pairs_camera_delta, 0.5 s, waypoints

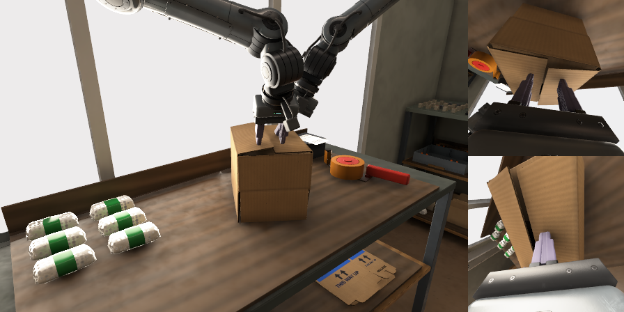R 129 -70 883, -44 83 35, 90 39 22, 0. L 92 -46 787, -2 63 78, -100 5 -6, 49. Base. Camera 1325, -3 -94 -35

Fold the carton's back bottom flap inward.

R: position x=+2 y=+3 z=+0 rotation rx=+0.0 ry=-0.1 rz=-0.3 grip=+1 | L: position x=+1 y=+13 z=+4 rotation rx=-0.5 ry=+0.3 rz=-0.3 grip=-1 | base forward=+0 left=+0 turn_left=+0.0
